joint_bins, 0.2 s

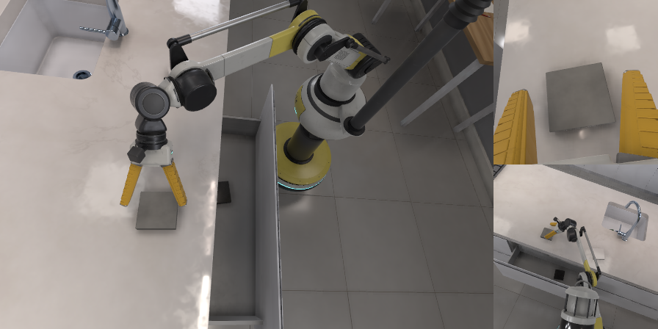R joints -33 61 94 38 70 113, 669 596 464, -3 67 -74, 100 5 0, 111. Torso joints 16. Camera 535 779 1127, -13 -43 -90, -99 -2 15

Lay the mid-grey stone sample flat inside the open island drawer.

127 133 130 128 127 129 255 128
